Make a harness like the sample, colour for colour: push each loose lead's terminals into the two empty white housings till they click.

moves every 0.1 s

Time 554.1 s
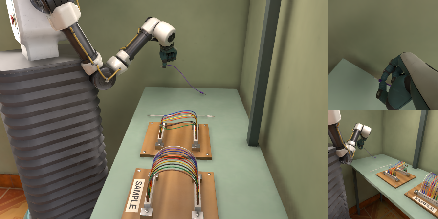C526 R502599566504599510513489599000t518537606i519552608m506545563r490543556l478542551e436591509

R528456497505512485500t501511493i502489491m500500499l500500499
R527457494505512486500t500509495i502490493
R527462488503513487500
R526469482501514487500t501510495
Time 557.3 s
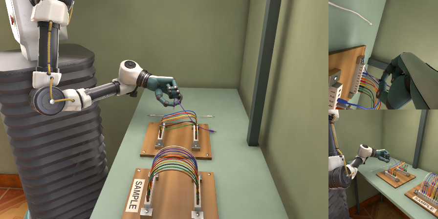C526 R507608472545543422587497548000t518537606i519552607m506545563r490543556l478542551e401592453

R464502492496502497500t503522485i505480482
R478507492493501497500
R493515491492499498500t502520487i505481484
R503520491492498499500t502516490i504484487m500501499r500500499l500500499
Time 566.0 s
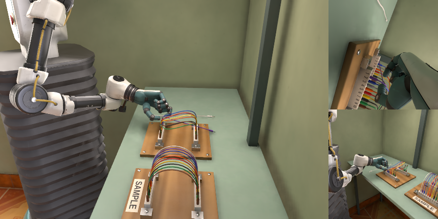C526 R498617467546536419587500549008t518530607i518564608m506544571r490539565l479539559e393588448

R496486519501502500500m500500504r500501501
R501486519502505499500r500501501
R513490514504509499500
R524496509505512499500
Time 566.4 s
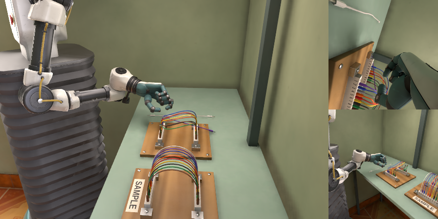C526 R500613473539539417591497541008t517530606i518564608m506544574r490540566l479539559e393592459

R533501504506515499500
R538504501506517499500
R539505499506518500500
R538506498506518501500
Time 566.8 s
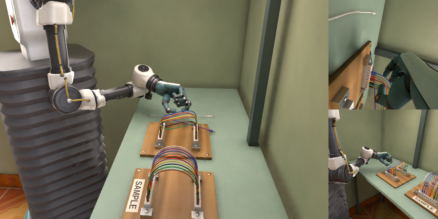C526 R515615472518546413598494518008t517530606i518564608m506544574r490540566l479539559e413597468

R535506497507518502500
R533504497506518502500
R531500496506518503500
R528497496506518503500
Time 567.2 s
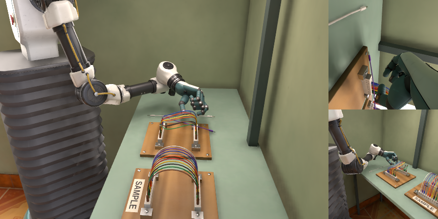C526 R528617470494554416600497491008t517530606i518564608m506544574r490540566l479539559e434596476

R522495496505516502500
R514495498504512501500
R506496499502506501500
hold
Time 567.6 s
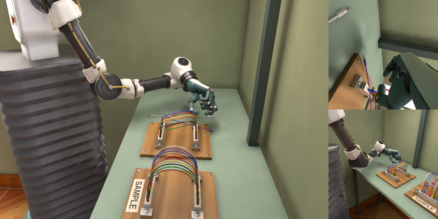C526 R533616470481557420597500477008t517530606i518564608m506544574r490540566l479539559e446592481

R499498500500500500500
hold
hold
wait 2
R498498500
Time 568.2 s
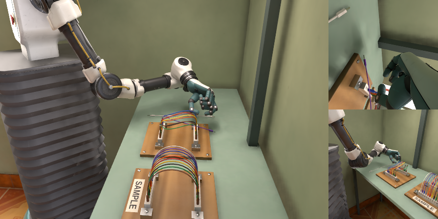C526 R533616470481557420597500477008t517530606i518564608m506544574r490540566l479539559e446591481

hold
hold
hold
R499499497503503497500
R499499494507506493500
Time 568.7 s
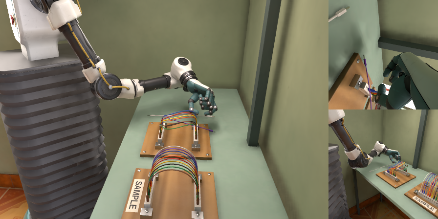C526 R533616469481559421597499476008t517530606i518564608m506544574r490540566l479539559e446592481

R499499492510508490500
R498500491512509489500
R498499492513509488500
R499498493512509488500
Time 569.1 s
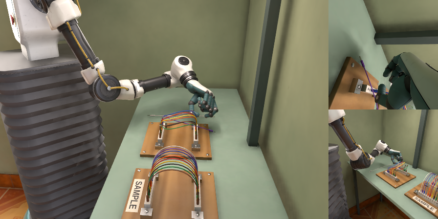C526 R532617466482573434592490463008t517530606i518564608m506544574r490540566l479539559e446591475

R499497494512510488500
R500497494513510489500
R499496495513510489500
R499496496513510489500
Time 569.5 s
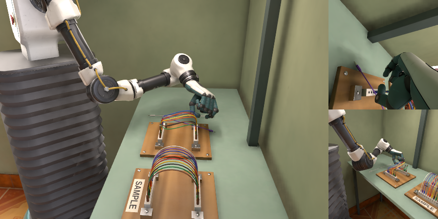C526 R533618464487586451584483449008t517530606i518564608m506544574r490540566l479539559e446590468

R499495497512511489500
R499495497512511490500
R499494498513511490500
R498494499513511490500
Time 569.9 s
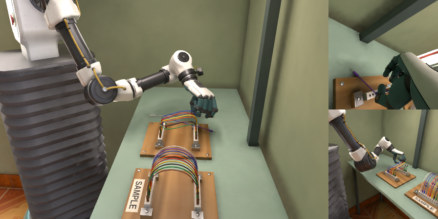C526 R533616464495595469572482433008t517530606i518564608m506544574r490540566l479539559e445589462

R498493499513511490500
R498492500513511491500
R497492501513511491500
R496492502513512492500
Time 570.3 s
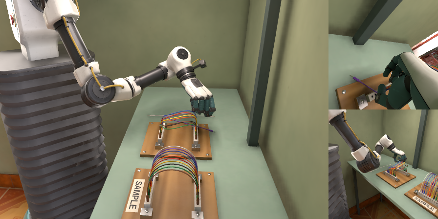C526 R533614464505599487558487420008t517530606i518564608m506544574r490540566l479539559e445586454

R495492503513512492500
R495491504513512493500
R495492503511510494500
R496494503509508496500
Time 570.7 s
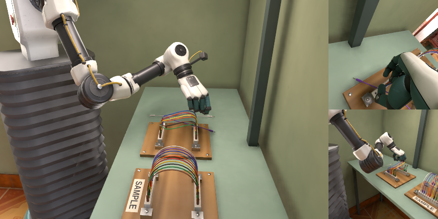C526 R531612466514599503544497410008t517530606i518564608m506544574r490540566l479539559e445583448

R498496502
hold
R500498501500500500500
R499498501
hold
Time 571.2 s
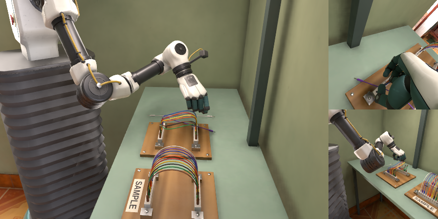C526 R531611466516599507540500408008t517530606i518564608m506544574r490540566l479539559e445582446

R505501499498500502500
R515507495496501506500
R523513494494500511500
R526516497494499515500
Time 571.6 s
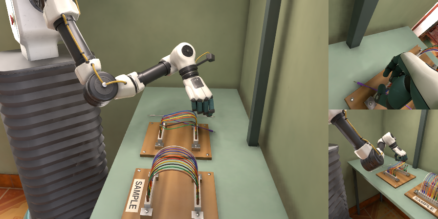C526 R536614464508600502540499408008t517530606i518564608m506544574r490540566l479539559e450583453

R523516502495497518500
R517514507496496518500
R510513510496496516500
R505514511498496513500
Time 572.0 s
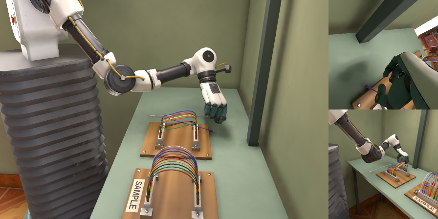C526 R543620465485599497543504410008t517530606i518564608m506544574r490540566l479539559e462581470

R500516508499496509500
R497518504
R495519501500499502500
R495516500
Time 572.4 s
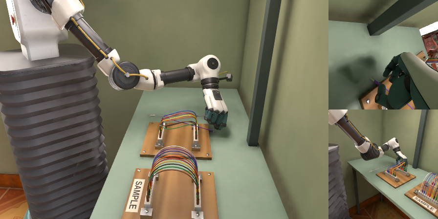C526 R542629468474596495546508412008t517530606i518564608m506544574r490540566l479539559e464581476

R495512500
R496509500
R497505499
hold
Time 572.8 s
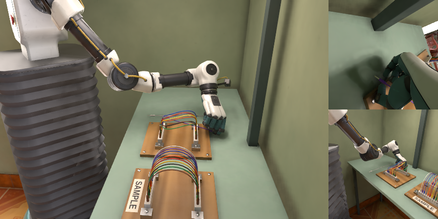C526 R541633468474596495546508412008t517530606i518564608m506544574r490540566l479539559e463581476

R498500500
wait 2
Rt501504501i501495500
hold
Ri500494500
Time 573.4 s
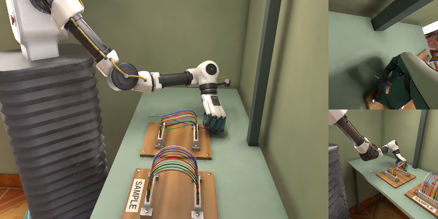C526 R541633468474596495546508412003t517533606i518560608m506544574r490540566l479539559e463581476

R498500499t500503500i500495499
Ri501495499
R498500499499500500500t500497501i501495500
Rt500496501i501495500
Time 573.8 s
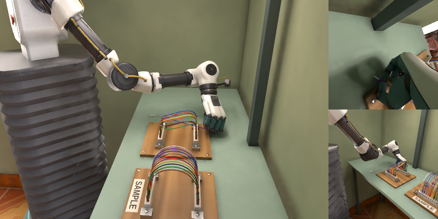C526 R541633468474596494546507412000t518535605i519554608m506544574r490540566l479539559e462582476

Rt500501500i500498499
Rt501510496i501492494m500500498r500500498l500500498
Rt502519490i503485488m500500497r500500497l501500497
Rt503523486i505480484m500500497
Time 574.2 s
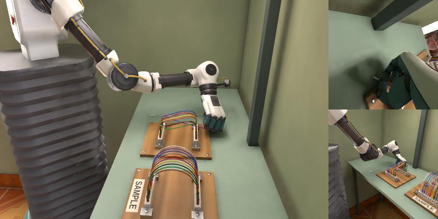C526 R541633468474596494546507412000t518537605i519552607m506544572r490540564l479539557e462582476

Rm500500497r500500497l501501497
R499497500i505479483m500500497r500500497
R499494500t503522485i505479482m500500497l500500498
R499490500m500500497r500500497l500500498
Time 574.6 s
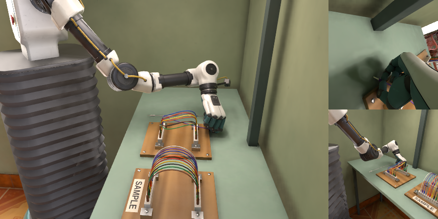C526 R541632468474596494546507412000t518538605i519552608m507544568r491540560l479540554e462582476

R499486500
R498487500m500500497r500501497l500501498
hold
Rm500500497r499501498l500501498
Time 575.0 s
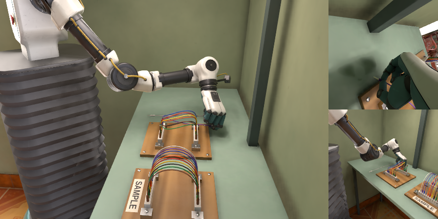C526 R541629468474596494546507412000t518538605i519552608m507544565r490541557l479541552e462581475

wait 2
Ri505478481m500501499r500502499l500501499
hold
R499495501500499500500
R499489501498497500500
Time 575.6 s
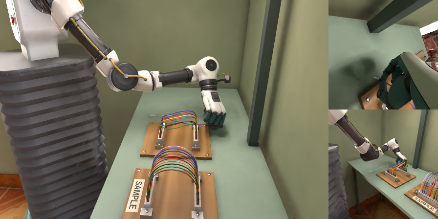C526 R541629468474596494547507412000t518538605i519552608m507545563r490543556l478542550e462581475

R498484500496495500500
R497483500493492501500
R496485500491489502500
R495487501490487502500
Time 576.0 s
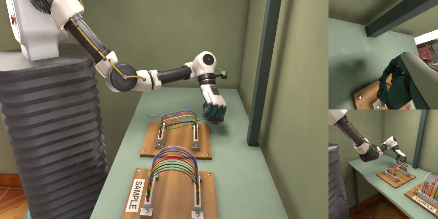C526 R541623467474595483556500417000t518538606i519552608m507545563r490543556l478542550e461582475

R494489501488486502500
R494488502487486502500
R493489502487486503500
R493488503487487503500
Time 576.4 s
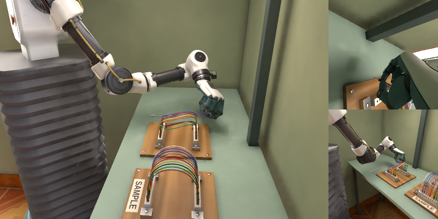C526 R539619467476589462571489431000t518538605i519552608m507545563r490543556l478542550e457586477

R493487503486487504500
R492486503486488504500
R492488502486488504500
R492490502486488505500
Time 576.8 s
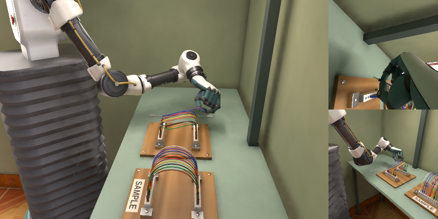C526 R536613467480579441583482447000t518538605i519552608m507545563r490543556l478542550e452589478

R491493500486489507500
R491496499486490508500
R491500498486490508500
R491501497487490509500
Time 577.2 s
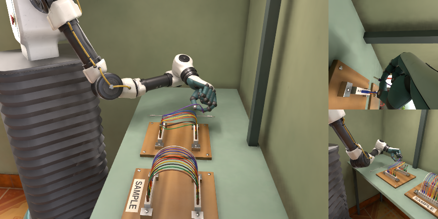C526 R533612466482565426591482462000t518538605i519552608m507545563r490543556l478542550e447591479

R491502497487491509500
R492502497487491510500
R492503498487491510500
R493502498487491509500
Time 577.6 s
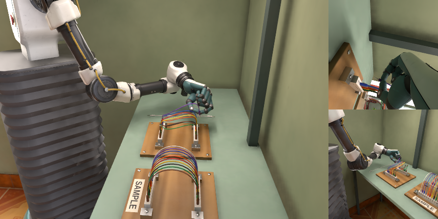C526 R530612464486546412597491479000t518538605i519552608m507545563r490543556l478542550e442593478

R493503498488492509500
R494505497490494507500
R495508497493495505500
R496510496496497503500
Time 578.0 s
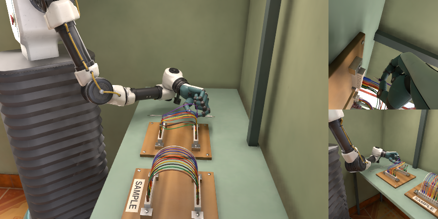C526 R528615463490531405599498489000t518538605i519552608m507545563r490543556l478542550e438594476

R497510497
R498508498
R499505499500500500500
R499502500
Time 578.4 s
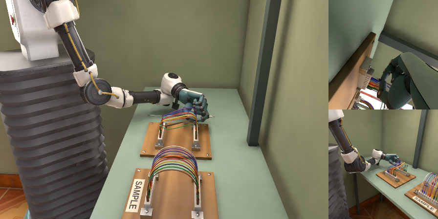C526 R528618462491530405600500491000t518538605i519552608m507545563r490543556l478542550e437594476

Rt503521486i506478480
hold
hold
hold
R499500500
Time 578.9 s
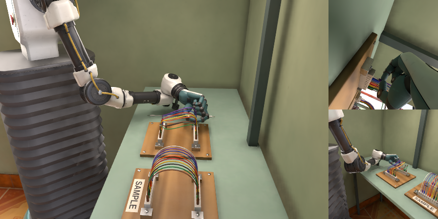C526 R528619462491530405600500491000t518538606i519552608m507545563r490543556l478542550e437594476

R499501500
R499502500
R500502501
hold
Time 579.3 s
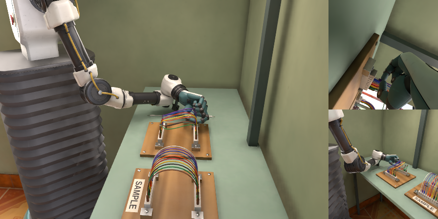C526 R528620462491529405600500490000t517538605i519552608m507545563r490543556l478542550e437594476

hold
hold
hold
R500502501501500500500
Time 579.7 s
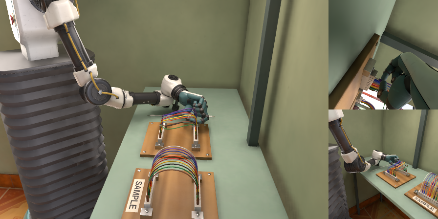C526 R528620462491530405600500491000t517538605i519552609m507545563r490543556l478542550e438594476

R501504502503500500500
R500505502504500500500
R500505502503500500500i506478478
R500504502502500500500
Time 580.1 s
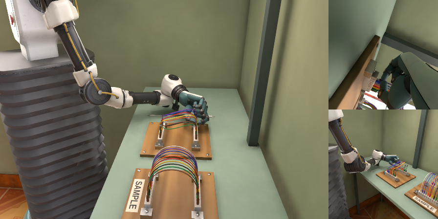C526 R528621462491533406600500491000t516538605i519553609m507545563r490543556l478542550e438594476

hold
hold
hold
hold
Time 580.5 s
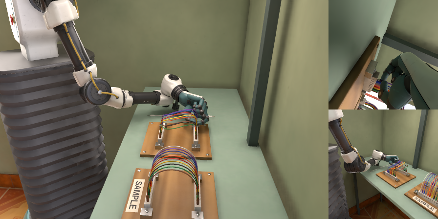C526 R528622462491534406600500491000t515538605i519553609m507545563r490543556l478542550e438594476

R500501501t505518489i505479482
R500500501t502509496i502489493
R500499501t500499500i500501500
R500498501t499497500i499503500
R499493500501500500500t500495501i499505500
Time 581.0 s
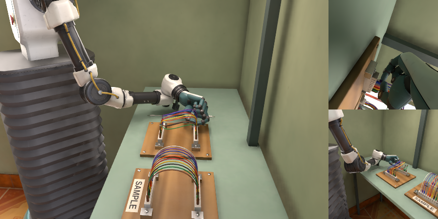C526 R528622462491534406600500491000t515537605i519554609m507545563r490543556l478542550e438594476

R499487500t501494501i499509499m500499504r500499502l500499501
R498486500501500499500t502497500i500506499m500498507r500498506l501498505
R498488501t502500500i500503499m500498507r500499505l500498504
R498492500500500500500m500500506r500499503l501499506
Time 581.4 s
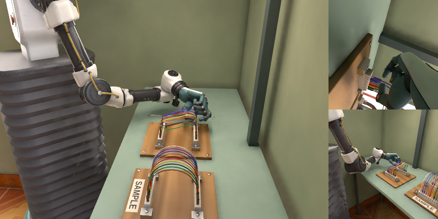C526 R528618462491536407600500491004t517532606i518561608m507543569r490541560l478540554e437594475

Rm500501504r500500502
Rm500501503r500500502l501500504
Rr500500502l500500502
Rr500500502
Rt500504500i500495500m500500501r500499503
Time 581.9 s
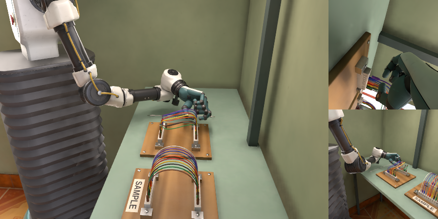C526 R528617462491536407600500491004t517533606i518561608m507544574r490541564l479539559e437594474

hold
Ri500495500
Rt500502500i500495500
Ri501495500
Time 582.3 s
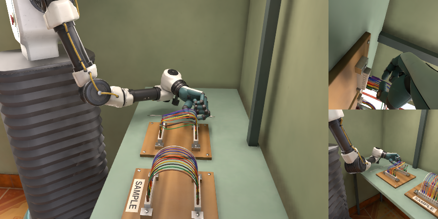C526 R528617462491536407600500491000t517537606i519555608m507544574r490540566l479539559e437594474

Rt500502501
Rt500502500i501495499
Rt500504500i500495499
Rt500505500
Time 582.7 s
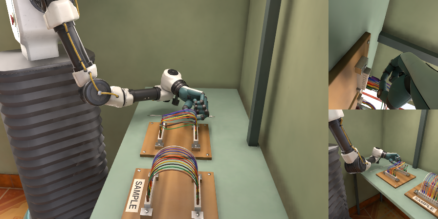C526 R528617462491536407600500491000t517539607i519551609m507544574r490540566l479539559e437594474

Rt500502499i500499499
Rt501510494i502490493m500500499r500500499l500500499
Rt503519486i504482485m500500497r500500497l500500497
Rt505525481i506477479l501500497
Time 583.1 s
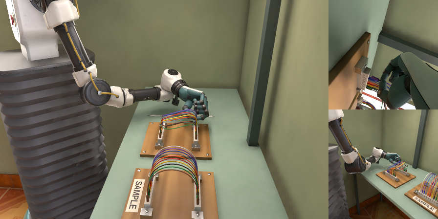C526 R528617462491536407600500491000t518540607i520551609m507544573r490540565l478540558e437594474

Rm500500497r500500497
R499499501m500500497r500500497l501501498
Rm500500497l500500498
R499499501m500500497r500500497l500500498
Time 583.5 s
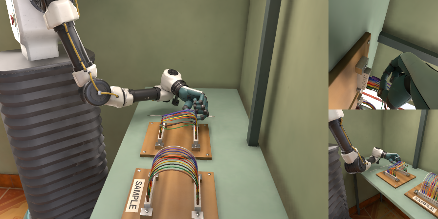C526 R528617462491536407600500491000t517541606i519550608m507544569r490540561l479540555e437594474

R499500501m500500497r500500497l500500498
R499502501m500500497l500501498
R499505500m500500497r500501498l500501498
R499507499m500500497
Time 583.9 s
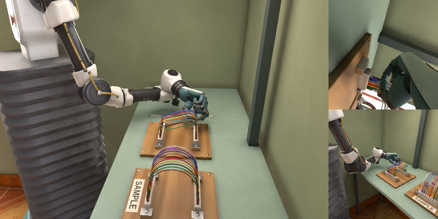C526 R528617462492535407600499491000t517541606i519551608m507544565r490540558l479541552e437594475

R498509499r499501499l500501499
R498511499m500501498r499501499l500501499
R497512499
R498511499r500501499
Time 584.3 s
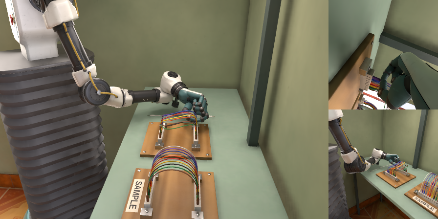C526 R528619462492535407600499491000t517541606i519551608m507545563r490541557l478542551e437594475

R498510499r500501499
R498511499r500502499
hold
hold
